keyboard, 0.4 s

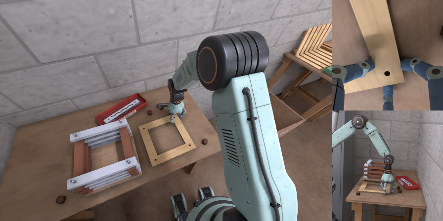R 49 667 457, -1 100 -1, 37 1 93, 44, tips 0 -30 146, 25 16 146, -26 16 145. Base. Head -13 53. Camera 681, 0 80 61, 100 0 0

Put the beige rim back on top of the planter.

> r26 k2 j1 x15 thumb 0 2 -3 index -2 -2 -3 middle 2 -2 -3
